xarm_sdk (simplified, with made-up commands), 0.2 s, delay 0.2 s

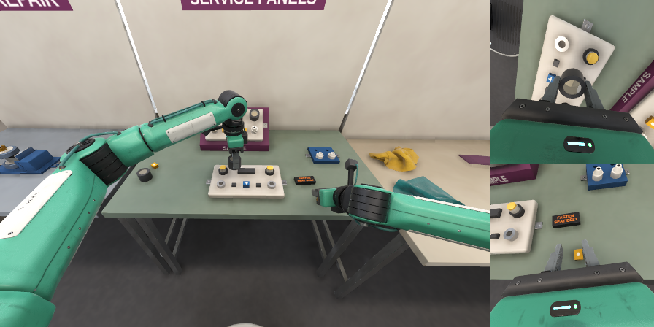R 537 -262 54, 74 7 -67, 10 -100 1, 39. L 642 38 107, -1 0 -100, 98 19 -1, 47. Base. Head 0 40. Camera 140 -2 516, 76 0 -64, 0 -100 0
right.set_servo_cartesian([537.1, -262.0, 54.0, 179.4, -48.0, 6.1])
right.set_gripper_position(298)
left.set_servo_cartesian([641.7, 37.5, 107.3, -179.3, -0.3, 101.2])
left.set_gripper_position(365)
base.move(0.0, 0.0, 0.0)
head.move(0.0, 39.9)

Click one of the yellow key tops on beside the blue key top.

right.set_servo_cartesian([527.7, -274.5, 40.6, 179.6, -47.4, 5.0])
left.set_servo_cartesian([660.7, -52.1, 102.5, -179.9, 0.1, 119.0])
left.set_gripper_position(289)
base.move(0.0, -0.1, 0.0)
head.move(-0.1, 39.9)
